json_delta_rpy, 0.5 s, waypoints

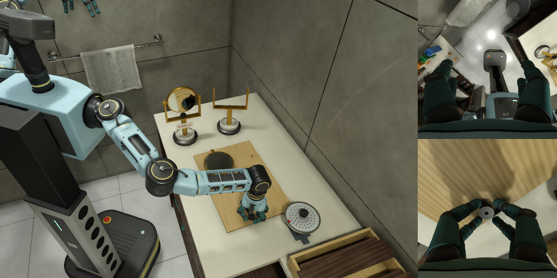R 66 -733 25, 0 0 -100, -3 -100 0, 18, tips 19 -17 131, 19 18 131, -19 17 131, -19 -17 131. L 491 147 514, 0 0 -100, 0 -100 0, 112, tips 19 66 131, 19 -66 131, -19 -66 131, -19 66 131. Base. Camera -524 -781 986, 67 24 -70, 33 -94 -1

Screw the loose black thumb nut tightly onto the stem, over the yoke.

{"right": {"position": {"x": 0.1, "y": -0.1, "z": 0.1}, "grip": 0.00, "thumb": {"thumb_x": 0.0, "thumb_y": 8.3, "thumb_z": 0.1}, "index": {"index_x": 0.0, "index_y": -11.1, "index_z": -0.7}, "middle": {"middle_x": 0.0, "middle_y": -9.1, "middle_z": 0.3}, "ring": {"ring_x": 0.0, "ring_y": 10.7, "ring_z": 0.1}}, "left": {"position": {"x": 0.1, "y": 0.2, "z": 0.3}, "rotation": {"roll": -0.1, "pitch": -0.1, "yaw": 0.0}}, "base": {"forward": 0.1, "left": -0.1, "turn_left": 0.0}}
